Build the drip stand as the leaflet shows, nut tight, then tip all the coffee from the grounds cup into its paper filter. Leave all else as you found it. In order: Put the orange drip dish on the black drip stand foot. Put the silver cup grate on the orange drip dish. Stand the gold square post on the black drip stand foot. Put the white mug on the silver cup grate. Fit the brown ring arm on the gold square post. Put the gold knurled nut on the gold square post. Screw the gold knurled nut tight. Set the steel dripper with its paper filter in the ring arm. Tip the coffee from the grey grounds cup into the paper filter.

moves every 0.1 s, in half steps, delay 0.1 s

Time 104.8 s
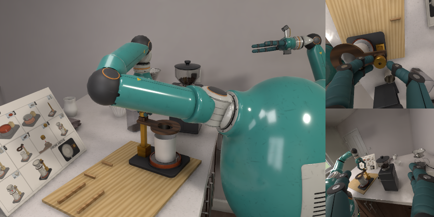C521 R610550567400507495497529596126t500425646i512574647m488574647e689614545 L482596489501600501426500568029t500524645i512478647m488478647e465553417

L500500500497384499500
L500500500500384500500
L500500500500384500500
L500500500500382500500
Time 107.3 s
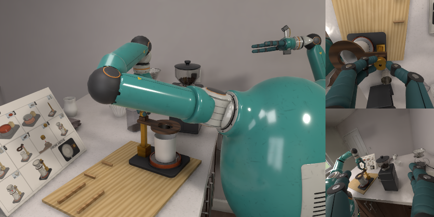C521 R610550567400507495497529596126t500425646i512574647m488574647e689614545 L482596488502600501425501567017t500521645i512487646m488486646e465552417

L501500502503618501500
L502500499500618500500
L503500501500618500500
L503500501500618500500
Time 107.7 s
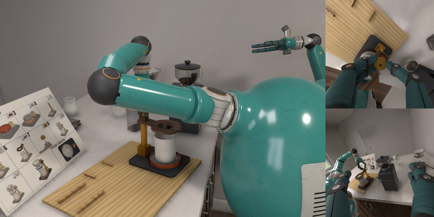C521 R610550567400507495497529596126t500425646i512574647m488574647e689614545 L482597488501600501504499600017t500521645i512487646m488486646e465553417

L503500501502618499500e497506503
L502500499502618499500
L502500499500616500500
L504500499500616500500
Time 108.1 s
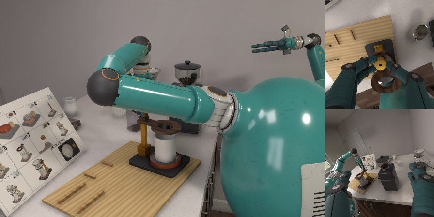C521 R610550567400507495497529596126t500425646i512574647m488574647e689614545 L482597489502600501580498560017t500521645i512487646m488486646e464553417

L504500499500618500500
L503500497502618499500
L503500497500618500500
L503500497500616500500
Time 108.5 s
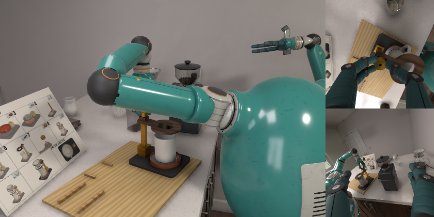C521 R610550567400507495497529596126t500425646i512574647m488574647e689614545 L482597489501600501597499477017t500521645i512487646m488486646e464553417

L501500497500616500500e497508503
L501500497500618500500
L501500497500618500500
L501500497500616500500
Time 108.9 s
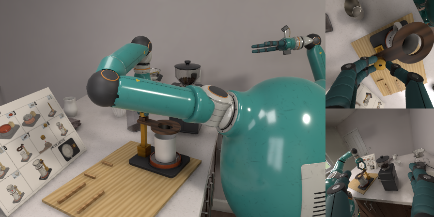C521 R610550567400507495497529596126t500425646i512574647m488574647e689614545 L482597489501600501544500410017t500521645i512487646m488486646e464554418

L501500497500588500500
L502500499500540500500
hold
hold
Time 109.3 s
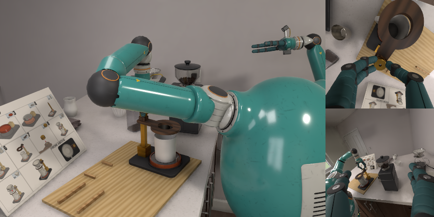C521 R610550567400507495497529596126t500425646i512574647m488574647e689614545 L482597489501600501495501400017t500521645i512487646m488486646e464554417

Lt500492497i500506498m500507498
Lt500498499i500502499m500502499
Lt500501500i500499500m500499500
Lt500502500i500498500m500498500
Lt500503500i500497500m500496500
Li500497500m500497500
hold
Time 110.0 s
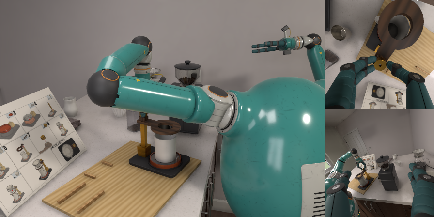C521 R610550567400507495497529596126t500425646i512574647m488574647e689614545 L483597489501600501495501400023t500524645i512484646m488483646e464554418

Lt500499500
L500498500500490500500t500498500i500499500m500499500
L499498498499446498500i500496500m500497500
L497498499499404498500i500496500
L498498501500386500500i500496500m500497500
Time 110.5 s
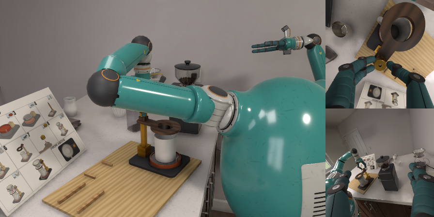C521 R610550567400507495497529596126t500425646i512574647m488574647e689614545 L483596488501600501512501401025t500523645i512482646m488481646e464554417

L500500500500384500500t500501500
L502500499500382500500e498504501
L500500500500384500500
L500500500500384500500
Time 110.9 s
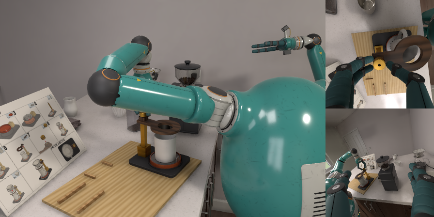C521 R610550567400507495497529596126t500425646i512574647m488574647e689614545 L482596488501600501584499445028t500523645i512478646m488478646e464554417

L500502500499384498500
L500500500499382498500
L500498500500382500500
L500500500500384500500
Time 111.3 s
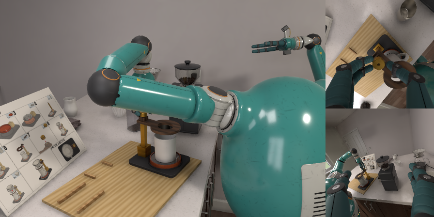C521 R610550567400507495497529596126t500425646i512574647m488574647e689614545 L482596488501600501595498530029t500524645i512478646m488478646e465553417

L500500500500384500500
L500500500500384500500
L500500500500384500500e499504503
L500500500499384498500
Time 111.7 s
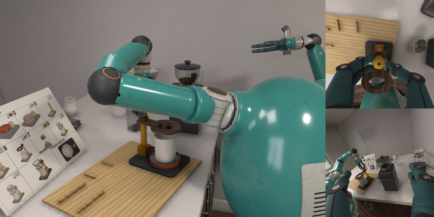C521 R610550567400507495497529596126t500425646i512574647m488574647e689614545 L482596488500600502538498592029t500524645i512478646m488478646e465553417

L500500500499384498500
L500500500500384500500
L500500500500382500500
L500500500500382500500
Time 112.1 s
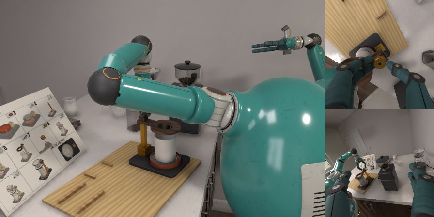C521 R610550567400507495497529596126t500425646i512574647m488574647e689614545 L482596488500600501454499589029t500524645i512478646m488478646e465553417

L500500500499384498500
L500500500499384498500e497504503
L500500500500382500500
L501500502500382500500
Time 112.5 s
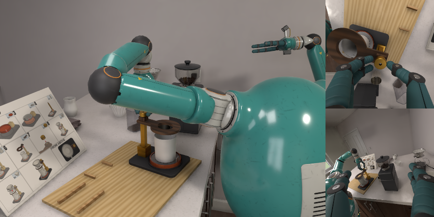C521 R610550567400507495497529596126t500425646i512574647m488574647e689614545 L482596488501600501402501521029t500524645i512478646m488478646e465552417

L500502500499382498500
L500500500499384498500
L500500500500394500500t500501500i500504500m500504500
L500500500500436500500
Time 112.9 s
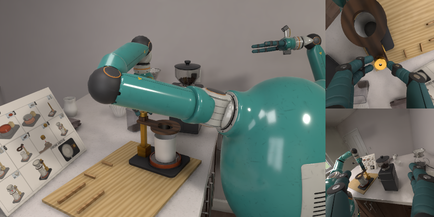C521 R610550567400507495497529596126t500425646i512574647m488574647e689614545 L482596488501600501422501437029t500524645i512478646m488478646e465552417

Lm500504500
Li500504500m500504500
Li500504500m500504500
Li500504500m500504500
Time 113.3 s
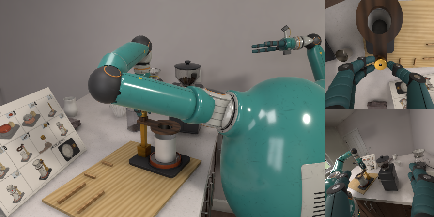C521 R610550567400507495497529596126t500425646i512574647m488574647e689614545 L482596488501600501443501418026t500525645i512482646m488482646e465552417

Lt500497500i500501500m500501500
Lt500492499i500503499m500504499
Lt500488496i500507497m500507497
Lt500488496i500508497m500509497
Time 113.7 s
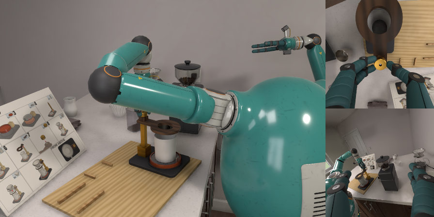C521 R610550567400507495497529596126t500425646i512574647m488574647e689614545 L482596488501600501442501418021t500522645i512485646m488485646e465552417

L500500500500510500500t500488496i500510497m500511496
L500498500500552500500
L500498500500596500500
L500500500501614502500m500509497e497506503
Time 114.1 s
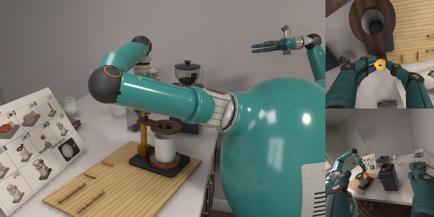C521 R610550567400507495497529596126t500425646i512574647m488574647e689614545 L482596488501600501423501436019t500522645i512486646m488486646e465552417

L500500500501616502500
L500500500500618500500
L502500499500618500500
L503500501500618500500
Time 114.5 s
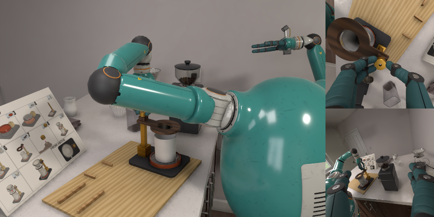C521 R610550567400507495497529596126t500425646i512574647m488574647e689614545 L482596488501600501402501519018t500522645i512486646m488486646e465552417

L500500500501616502500
L500500500501618502500
L500500500500618500500e496508501
L500500500500618500500
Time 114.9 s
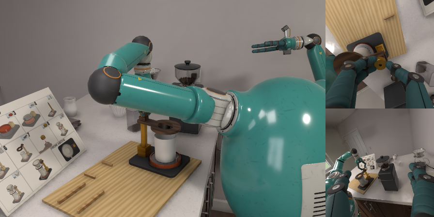C521 R610550567400507495497529596126t500425646i512574647m488574647e689614545 L482596488500600501452499587018t500522645i512486646m488486646e465552417

L500500500500618500500
L502500499500616500500
L502500499500618500500
L502500499502618499500
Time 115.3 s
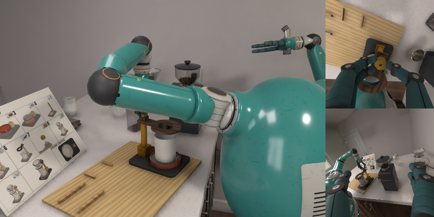C521 R610550567400507495497529596126t500425646i512574647m488574647e689614545 L482597488501600501537499593018t500522645i512486646m488486646e465553417

L502500499502618499500
L504500499500618500500
L504500499500616500500e497506503
L504500499500618500500
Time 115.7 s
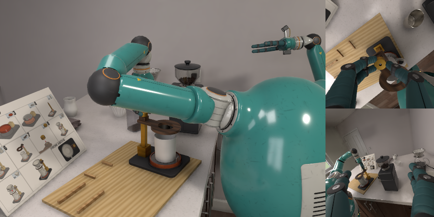C521 R610550567400507495497529596126t500425646i512574647m488574647e689614545 L482597489501600501595499531018t500521645i512486646m488486646e465553417

L501500497500618500500
L501500497500618500500
L503500497500618500500
L503500497500618500500
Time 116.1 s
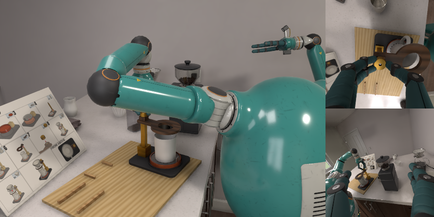C521 R610550567400507495497529596126t500425646i512574647m488574647e689614545 L482597489501600501584500446018t500521645i512485646m488486646e464554417

L501500497500616500500
L501500497500618500500e497506503
L501500497500606500500
L501500497498564501500
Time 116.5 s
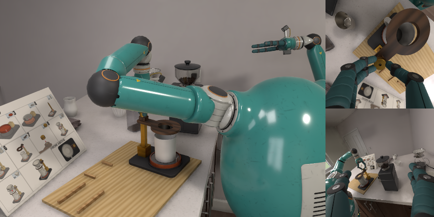C521 R610550567400507495497529596126t500425646i512574647m488574647e689614545 L482597489501600501513501401018t500521645i512485646m488486646e464554417

L501500497498522501500
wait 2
Lt500492498i500507498m500507498
Lt500498499i500502499m500502499
Lt500501500i500499500m500499500
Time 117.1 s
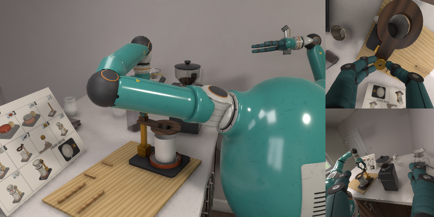C521 R610550567400507495497529596126t500425646i512574647m488574647e689614545 L482597488501600501494501400019t500521645i512485646m488486646e464554418

Lt500502500i500498500m500498500
Lt500503500i500497500m500497500
hold
Lt500501500m500498500
Lt500498500
L501500502500488500500
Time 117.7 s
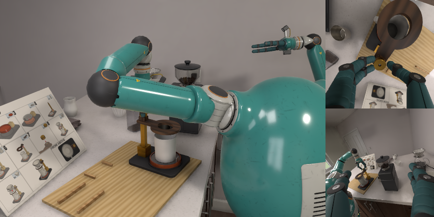C521 R610550567400507495497529596126t500425646i512574647m488574647e689614545 L482597488501600500494501400026t500525645i512482647m488482647e464554418

L501500502500446500500i500498500m500498500
L498500501500404500500i500496500m500497500
L498500501500386500500m500497500
L500500500500384500500t500501500
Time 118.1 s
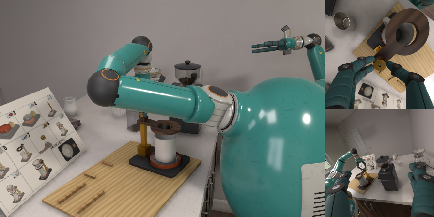C521 R610550567400507495497529596126t500425646i512574647m488574647e689614545 L482597489501600501532500405025t500523645i512480647m488480647e464554418

L500500500500384500500
L500500500500384500500m500499500
L500500500500382500500e498504501
L500500500500382500500
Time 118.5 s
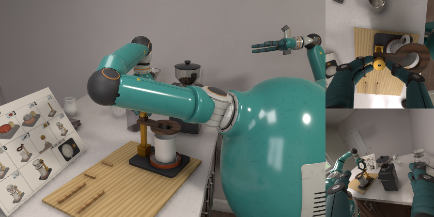C521 R610550567400507495497529596126t500425646i512574647m488574647e689614545 L482597489501600501593499464028t500523645i512478647m488478647e465553417

L500500500500384500500
L500500500500384500500
L500500500500382500500
L500500500500382500500
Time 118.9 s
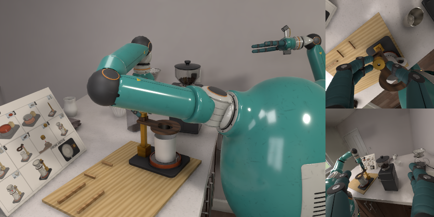C521 R610550567400507495497529596126t500425646i512574647m488574647e689614545 L482597489501600501587499549028t500523645i512478647m488478647e464553417

L500500500500384500500
L500500500500384500500
L502500499500384500500e497506503
L502500499500384500500
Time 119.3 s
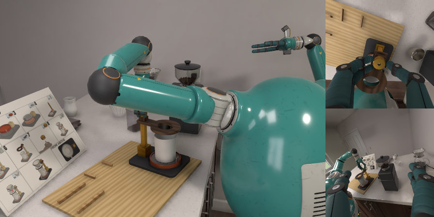C521 R610550567400507495497529596126t500425646i512574647m488574647e689614545 L482597489500600501517499599028t500523645i512478647m488478647e465553417

L501500502500382500500
L500500500497382499500
L500500500499384498500
L500500500500384500500
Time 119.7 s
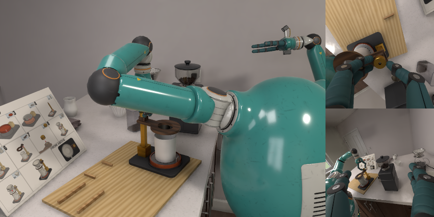C521 R610550567400507495497529596126t500425646i512574647m488574647e689614545 L483597489501600500435500576028t500523645i512478647m488478647e465553418

L500500500500382500500
L500500500500384500500
L500500500500382500500
L500500500500382500500
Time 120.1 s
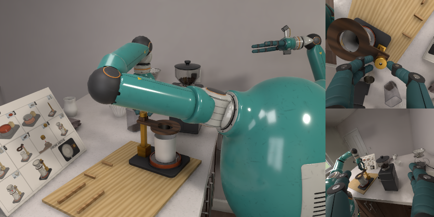C521 R610550567400507495497529596126t500425646i512574647m488574647e689614545 L482597489501600501400501499029t500524645i512478647m488478647e465552417

L500500500499384498500e498504501
L500500500499394498500t500495500i500505500m500505500
L500500500500436500500t500498500
L500500500500478500500t500501500i500505500m500505500
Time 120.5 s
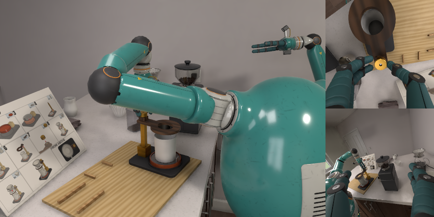C521 R610550567400507495497529596126t500425646i512574647m488574647e689614545 L482597489501600501435501424028t500524645i512478647m488478647e465552417

Li500505500m500505500
Lt500496499i500502499m500502499
Lt500490497i500505498m500505498
Lt500485496i500507497m500508497
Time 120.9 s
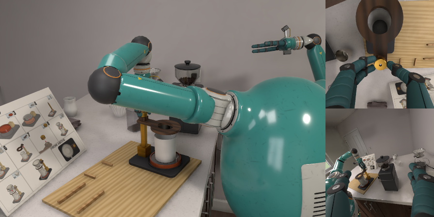C521 R610550567400507495497529596126t500425646i512574647m488574647e689614545 L482597489501600501443501418023t500524645i512484647m488484647e465552417

Lt500487496i500508497m500510496
L500498500500512500500i500508497
L500500500500554500500i500509497m500511496
L500500500500596500500
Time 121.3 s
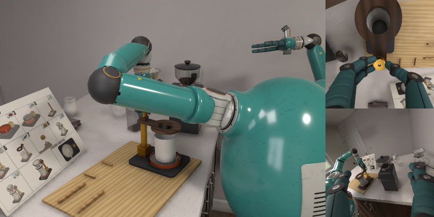C521 R610550567400507495497529596126t500425646i512574647m488574647e689614545 L482597489501600501440501420018t500520645i512485646m488483646e465552417

L500498500501612502500i500508497
L500500500501616502500
L500500500500618500500
L500498500500616500500
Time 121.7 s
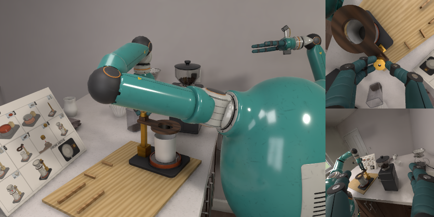C521 R610550567400507495497529596126t500425646i512574647m488574647e689614545 L482597488501600500401501486018t500520645i512485646m488484646e465552417

L503500501500616500500e495508504
L503500501500616500500
L502498499500618500500
L502500499500618500500
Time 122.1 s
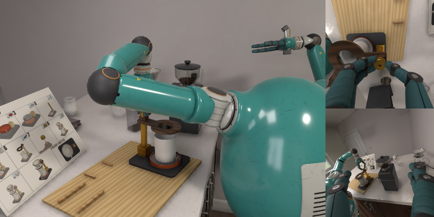C521 R610550567400507495497529596126t500425646i512574647m488574647e689614545 L482597489501600500426500567018t500520645i512485645m488484646e465553418

L502500499500618500500
L502500499500618500500
L502500499500618500500
L502500499500616500500
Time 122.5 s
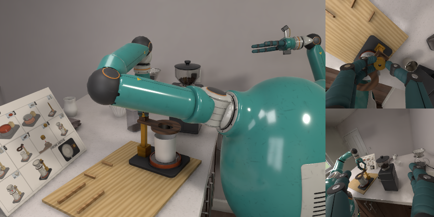C521 R610550567400507495497529596126t500425646i512574647m488574647e689614545 L482597489500600501505499600018t500520645i512486645m488484646e465553417

L504500499500618500500e497506499
L503500497500618500500
L501500497500618500500
L501500497499616498500
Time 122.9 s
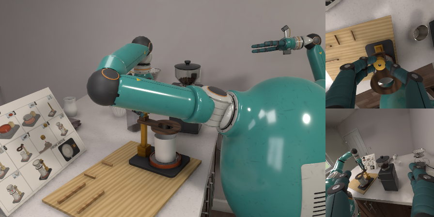C521 R610550567400507495497529596126t500425646i512574647m488574647e689614545 L482597489500600501580499560018t500520645i512485645m488484646e464553417

L501500497499616498500
L501500497500616500500
L502500499500616500500
L502500499500618500500e497506503
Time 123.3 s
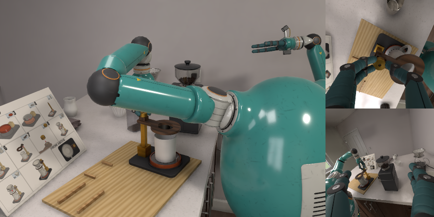C521 R610550567400507495497529596126t500425646i512574647m488574647e689614545 L482597489501600501597499477018t500520645i512485645m488484646e465553417

L502500499500618500500
L500500500500618500500
L499500498500616500500
L500500500500606500500
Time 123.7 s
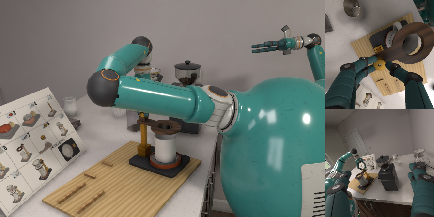C521 R610550567400507495497529596126t500425646i512574647m488574647e689614545 L482597489501600501544500410018t500520645i512485645m488484646e464554418

L500500500500564500500
L500498500500522500500
hold
hold
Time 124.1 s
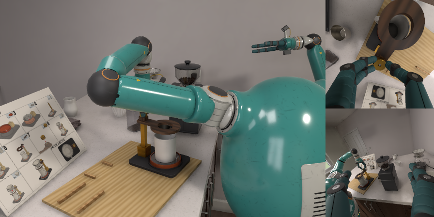C521 R610550567400507495497529596126t500425646i512574647m488574647e689614545 L482597489501600501495501400018t500520645i512485645m488484646e464554417

Lt500491497i500505499m500507498
Lt500497499i500501499m500502499
L500500500t500501500i500499500m500499500
Lt500503500i500498500m500498500
Lt500503500i500497500m500497500
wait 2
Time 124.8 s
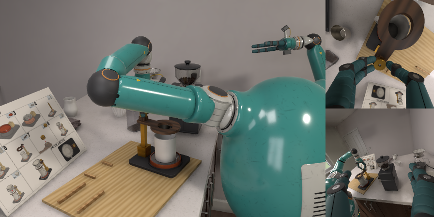C521 R610550567400507495497529596126t500425646i512574647m488574647e689614545 L482597489501600501495501400024t500523645i512483646m488481646e464554417

hold
L500500500500488500500i500499500m500499500
L500498500500446500500t500499500i500497500m500498500
L500498500500404500500i500497501
L500500500499386498500i500497501e498504501
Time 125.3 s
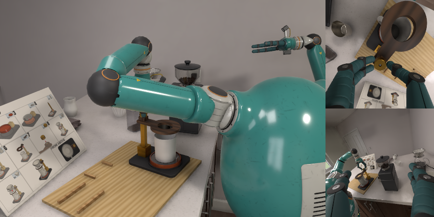C521 R610550567400507495497529596126t500425646i512574647m488574647e689614545 L482597489501600501512501401026t500524645i512481646m488479646e464554417

L498500501499384498500m500499500
L498500501500382500500t500501500
L500500500500380500500
L502500499500382500500
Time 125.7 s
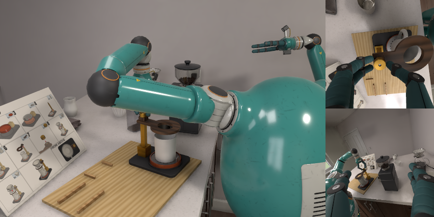C521 R610550567400507495497529596126t500425646i512574647m488574647e689614545 L482597489501600501584499445028t500523645i512478647m488478647e464554417

L500500500500382500500
L500500500500382500500
L500500500500384500500
L500500500500382500500e497506503
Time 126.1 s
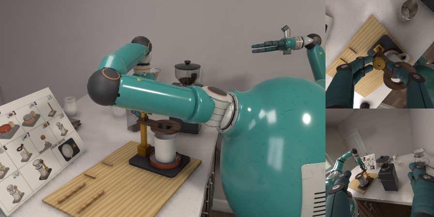C521 R610550567400507495497529596126t500425646i512574647m488574647e689614545 L482597489501600501595499531029t500524645i512478647m488478647e465553417

L500500500500382500500
L500500500500382500500
L500500500497382499500
L500500500499382498500
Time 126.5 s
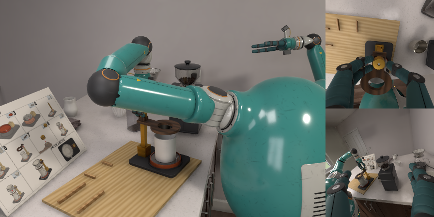C521 R610550567400507495497529596126t500425646i512574647m488574647e689614545 L482597489500600501537499593029t500524645i512478647m488478647e464554417

L500500500500382500500
L500500500500382500500
L500500500500384500500
L500500500500382500500
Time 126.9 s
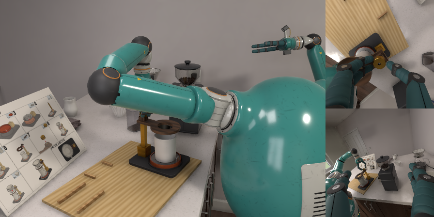C521 R610550567400507495497529596126t500425646i512574647m488574647e689614545 L482597489501600501451500587029t500524645i512478647m488478647e465553417

L500500500500382500500
L500500500499382498500e497506503
L500500500499394498500t500495500i500505500m500505500
L501500502500438500500
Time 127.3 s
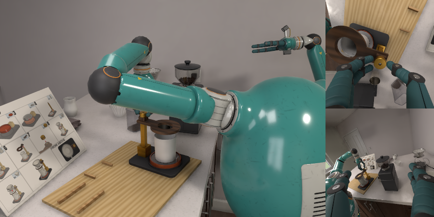C521 R610550567400507495497529596126t500425646i512574647m488574647e689614545 L482597488501600501401501517029t500524645i512478647m488478647e465553417

L500500500498478501500i500505500m500505500
Lt500502500i500505500m500505500
Lt500496499i500503499m500502499
Lt500490497i500506498m500505498
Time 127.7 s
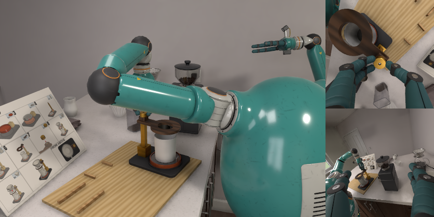C521 R610550567400507495497529596126t500425646i512574647m488574647e689614545 L482597489501600500401501489022t500522646i512483647m488483647e465553418

Lt500484494i500508496m500508496
Lt500485494i500509496m500509497
L502500499500512500500t500487496i500509497m500507498
L502500499502554499500t500489496i500508497
L502500499502594499500t500488496i500509497m500507498
